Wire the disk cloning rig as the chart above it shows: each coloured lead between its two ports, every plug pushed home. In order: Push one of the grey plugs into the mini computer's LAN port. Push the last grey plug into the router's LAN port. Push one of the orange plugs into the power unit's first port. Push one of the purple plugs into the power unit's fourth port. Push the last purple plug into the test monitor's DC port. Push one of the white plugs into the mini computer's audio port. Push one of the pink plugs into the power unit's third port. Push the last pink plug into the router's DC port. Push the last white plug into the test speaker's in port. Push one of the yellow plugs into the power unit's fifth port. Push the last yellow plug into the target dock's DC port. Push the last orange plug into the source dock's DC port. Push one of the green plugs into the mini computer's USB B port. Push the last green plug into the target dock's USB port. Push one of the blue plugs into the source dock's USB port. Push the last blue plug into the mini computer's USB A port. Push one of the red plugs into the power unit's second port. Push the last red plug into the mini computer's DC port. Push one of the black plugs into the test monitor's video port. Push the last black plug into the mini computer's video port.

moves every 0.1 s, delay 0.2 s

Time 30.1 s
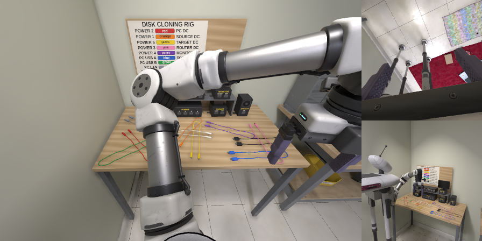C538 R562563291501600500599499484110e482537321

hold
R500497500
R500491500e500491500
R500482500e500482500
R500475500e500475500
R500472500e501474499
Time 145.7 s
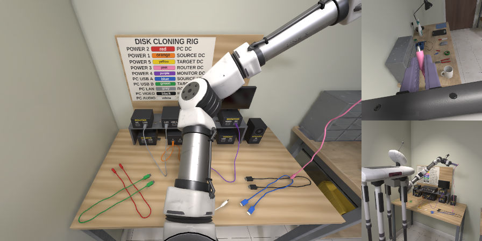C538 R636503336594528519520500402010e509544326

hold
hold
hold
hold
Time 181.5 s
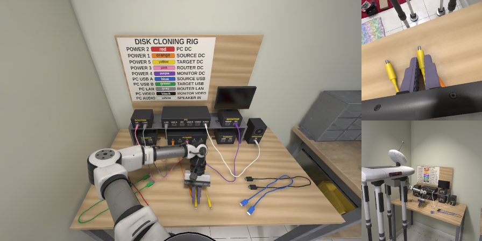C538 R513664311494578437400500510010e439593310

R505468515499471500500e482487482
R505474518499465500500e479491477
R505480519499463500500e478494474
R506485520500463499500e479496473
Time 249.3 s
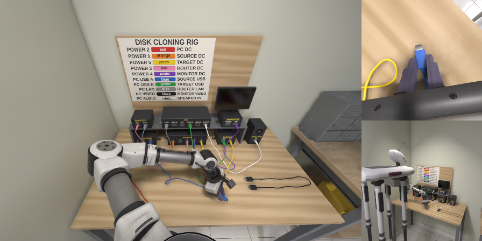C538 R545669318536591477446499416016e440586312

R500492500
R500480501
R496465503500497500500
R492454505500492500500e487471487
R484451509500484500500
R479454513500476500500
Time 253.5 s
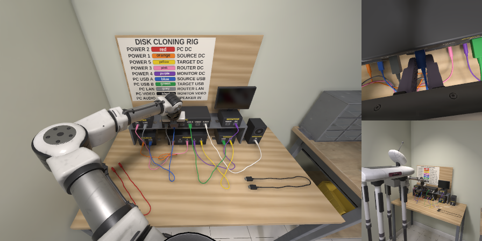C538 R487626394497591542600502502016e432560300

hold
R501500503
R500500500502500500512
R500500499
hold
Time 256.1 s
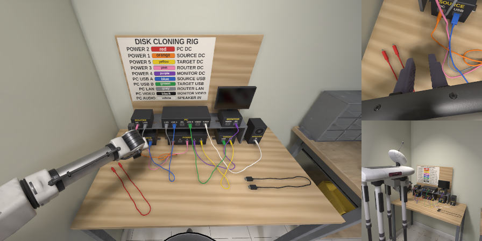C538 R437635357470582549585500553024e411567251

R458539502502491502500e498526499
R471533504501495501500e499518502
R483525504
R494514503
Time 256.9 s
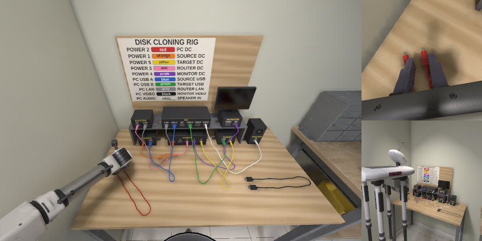C538 R413658357457578545572500569024e410583250

R493502497500499500500
R485506493500498500500
R479511490500496500500
R479515490500495500500
R485518493500496500500
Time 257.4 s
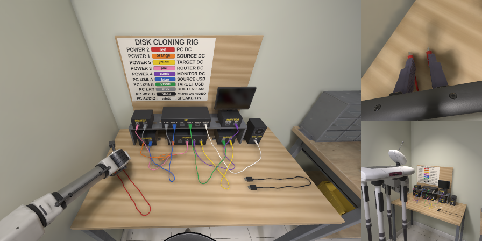C538 R409660355456578544571500571024e409583248

R493519496500498500500e500509499
R498516499
R499513500
R500507500
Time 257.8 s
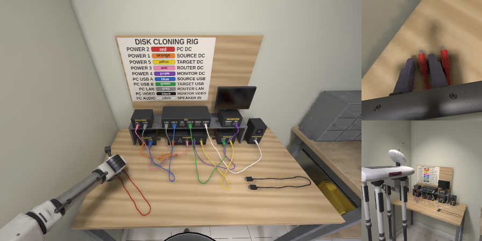C538 R404665353454578542568500574024e410587246

hold
hold
R500503500500500500476
hold
hold
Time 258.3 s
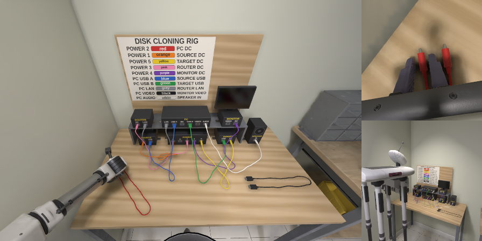C538 R404667353453578542568500574024e410588247

R501503501500500499500
hold
hold
hold
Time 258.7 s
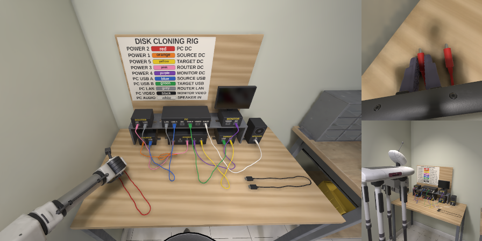C538 R404667353453578542567501574011e410588246

hold
R502493501
R503482501
R506464501500501500500e499475497
R512452499500503500500
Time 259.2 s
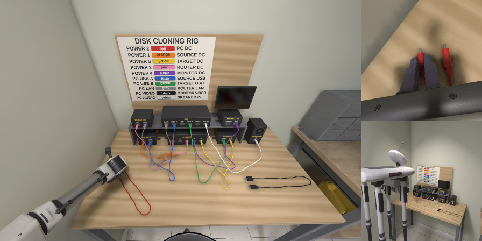C538 R404666353454578542567500574011e410588246

R525446499500506500500
R538449498499510500500e502465493
R550455499499514500500e503465496
R557464498499516500500e503472498
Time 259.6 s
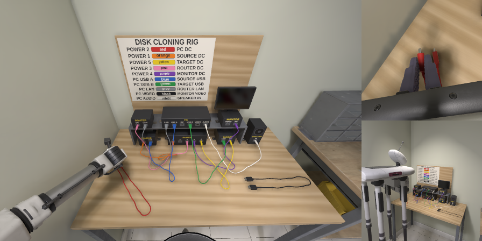C538 R411648353456578545571500570011e410578244

R562473499500517499500e503480503
R565480500500517499500e502487509
R567487501500517500500e502489517
R568491501499517500500e502494524
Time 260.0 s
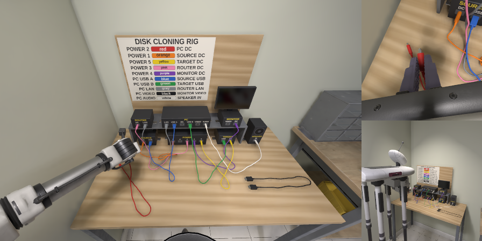C538 R434634352467578553585500553011e411566243

R568496502499517500500e502497530
R568500503499517499500e503501535
R567505505500517499500e506505542
R566509508500517500500e508507547
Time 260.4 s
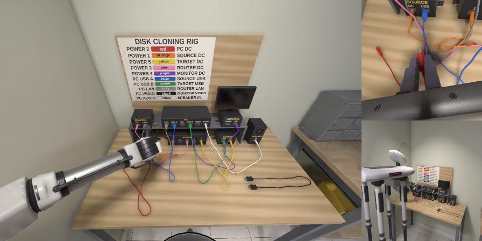C538 R457630353478579558594501535011e412563252

R563514511500516500500e513512553
R558519515499513500500e514516554
R542523521500509499500e515520546
R526526527500506499500
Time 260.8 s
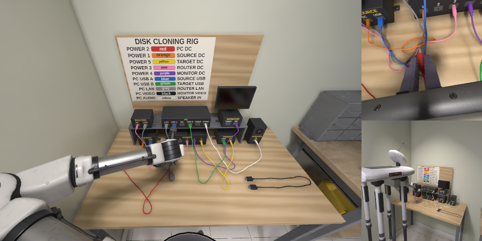C538 R484634356492579561599501512011e415566271

R510530538
R502533548e515524530
R498536553e516523529
R498534551
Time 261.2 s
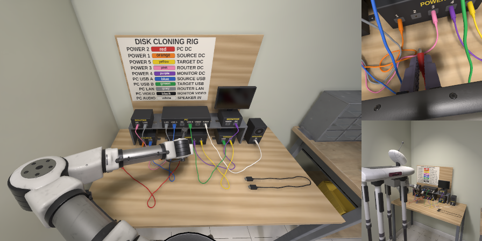C538 R496644366498579561600500503011e421575288

R498527540
R498519527
R498509514
hold
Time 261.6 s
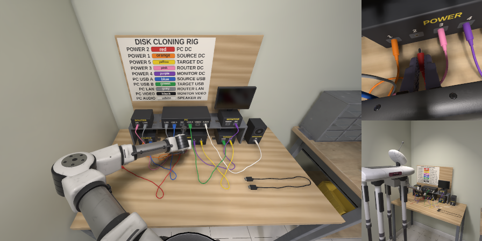C538 R496659387498579561600500502011e427584298

hold
hold
hold
R499501505
R499502509500501501500e505498506
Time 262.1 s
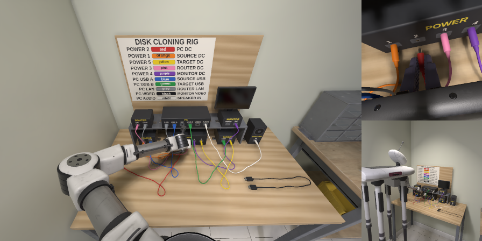C538 R496660389498579561600500503011e429586300

R500502511e506498507
R500501509e505498506
R500500508e504499505
R500500507
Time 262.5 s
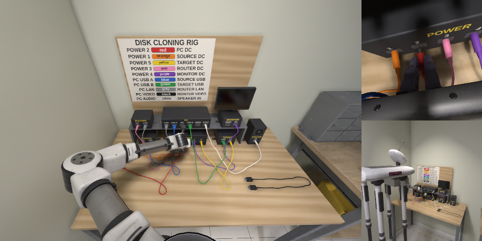C538 R496661392498579561600501502011e430586301

R500500508
R500500510
R500500511
R499500513
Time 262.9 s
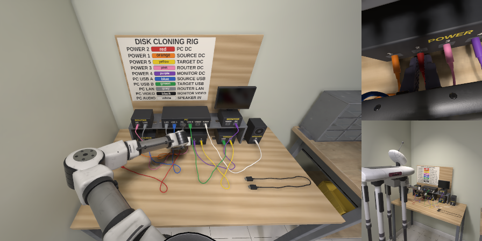C538 R496661394498580560600501502011e431585303

hold
hold
R500500504
R499500500503500500512
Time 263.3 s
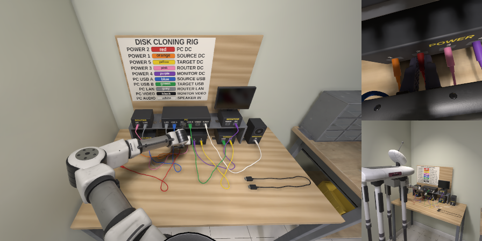C538 R496661396498580559600501502011e432585304

R500500499
hold
hold
hold
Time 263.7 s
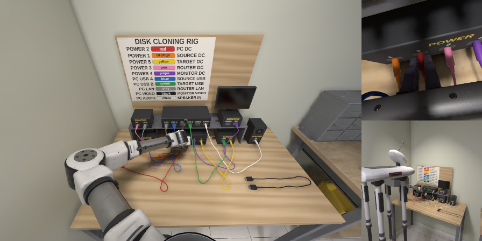C538 R496661395498579561600501502011e431586303

hold
R500499498
R500494491
R500486482e492487491
R500476469
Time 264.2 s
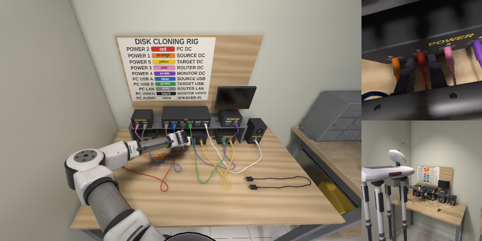C538 R496661395498579562600501502023e431586303

R501468457
R501463449499500500500e483474473
R501462448e484470472
R501466456499499501500e490473478
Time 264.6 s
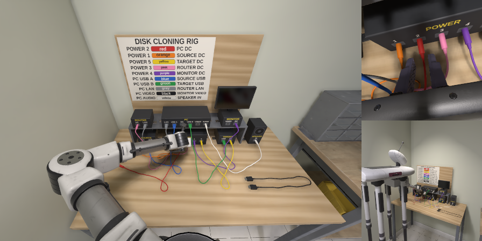C538 R496652384498579562600501502023e426580297

R498470466499497500500e493478481
R488474476498494500500
R475474482498490500500
R461480486497485500500e489484471
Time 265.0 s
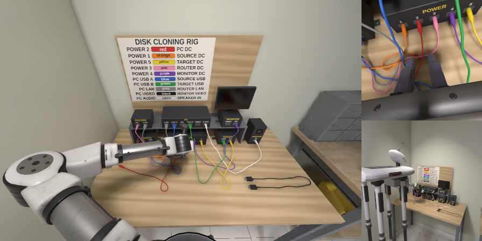C538 R496638366497579561600501504023e421569287

R450487488496481499500e491485469
R443495491495478498500e492489470
R442500493495477498500
R442505495495477498500
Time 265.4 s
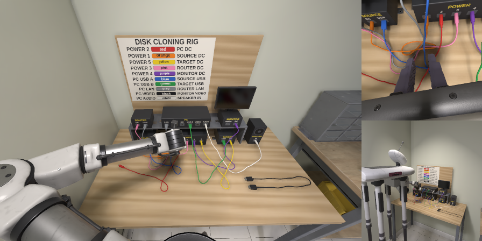C538 R482630360486581557597501522023e417563276

R443508495496478498500e494503480
R443511496496478497500e496504484
R443513497496478497500e496507487
R444517498497477497500e496509490
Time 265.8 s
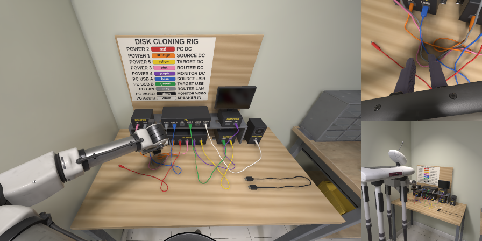C538 R459631357473585545586501551023e414563266

R445521498497477497500e496512493
R446525499497478496500e497514497
R449529500498480496500
R454535501499484497500
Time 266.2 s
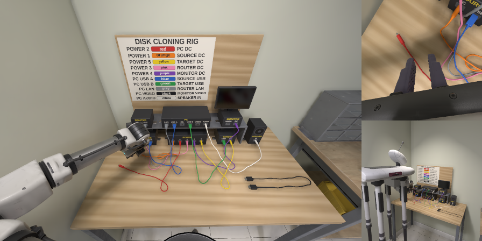C538 R436637356465588531566500575023e412566261

R462538502499489499500
R474534502e499519503
R486526502500498500500e500511503
R495514501e500505501
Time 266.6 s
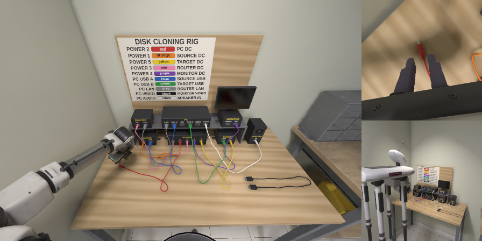C538 R417651356463591520547500588023e411575261

Re500504501
hold
hold
hold
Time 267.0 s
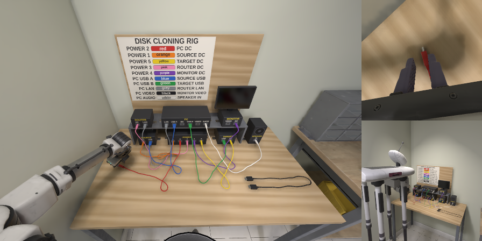C538 R414658356462591519545500589023e411578262

hold
R500507502500498500500
R501516504500496500500
R501522504500495500500
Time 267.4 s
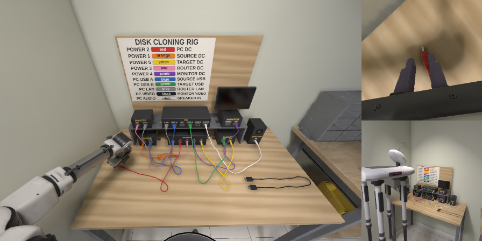C538 R414659356462591519545500589023e411579262

R501521502500496500500
R500518500
R500514500e501504504
R500508500e500500501
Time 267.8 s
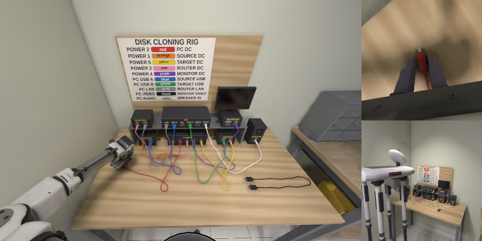C538 R414667358461591517540500592023e412584265

Re500501500
R500502500500500500477
hold
hold
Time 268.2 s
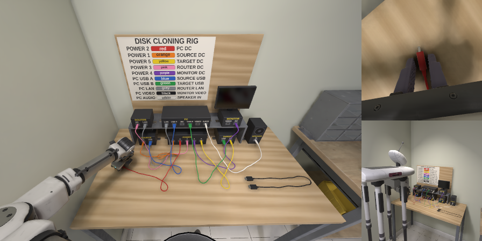C538 R414668358461591517540500592023e412585266

hold
hold
hold
hold
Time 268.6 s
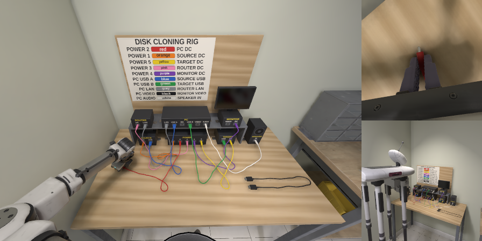C538 R414668357461590517539500592011e412585266

hold
R501493501
R502481501
R506464500500502500500
R513452499500505500500e499469493
R526447500500511500500e500465493
R537450501500516500500e502468496
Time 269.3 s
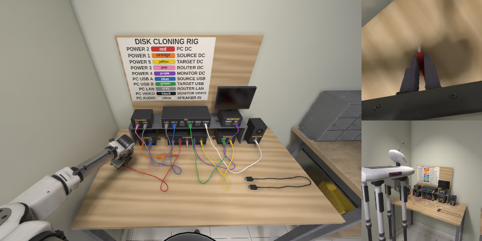C538 R415661358461591517540500592010e412582264

R546457501499520500500e502475497
R550463502499522500500e503479501
R553469503500524500500e504483504
R555473505500524500500e504487508
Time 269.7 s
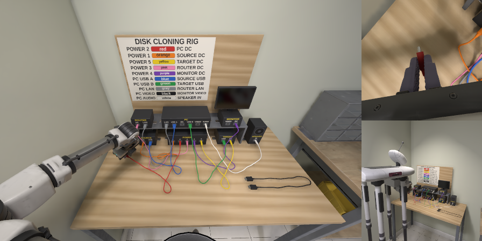C538 R426643358464590523554500584010e412569262

R557477506500524499500e505489512
R558480508500524499500e507490518
R559484510500524500500e508493523
R559486512500524500500e510496528
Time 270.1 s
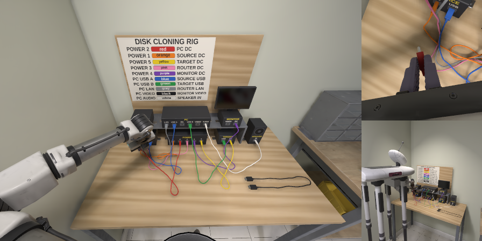C538 R450630360475591534581500559010e414563266

R559489515500524500500e512498532
R558491518500524500500e514500535
R557494524500521500500e518502541
R554498531500518499500e523504545
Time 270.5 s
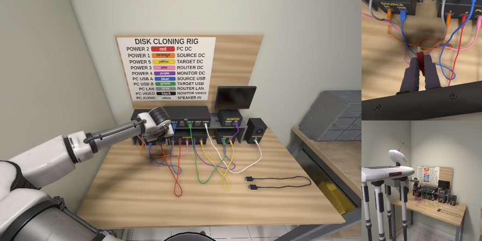C538 R474624364488591540596500529010e418561276

R543502539500512499500e526506545
R531505542500507499500e525509540
R516506538e520509530
R506506529
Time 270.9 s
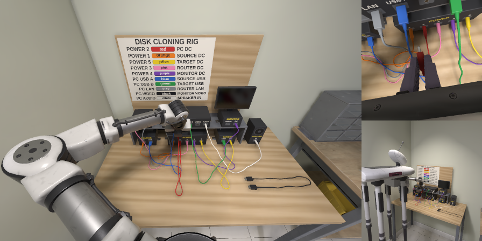C538 R495623376498591541600500504010e427562294

R499504517
hold
hold
hold
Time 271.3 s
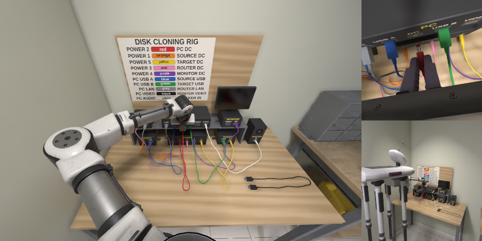C538 R499626388500591541600500502010e433565303

hold
hold
hold
R500501504500500501500
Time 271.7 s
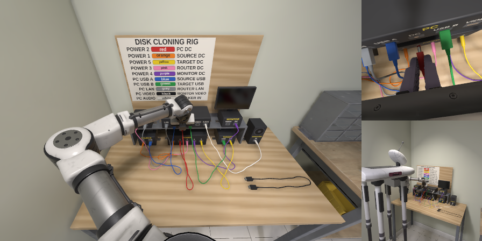C538 R499626389500591541600500502010e433566303

R500502509500500502500
R500502511
R500502509501500501500
R499501507
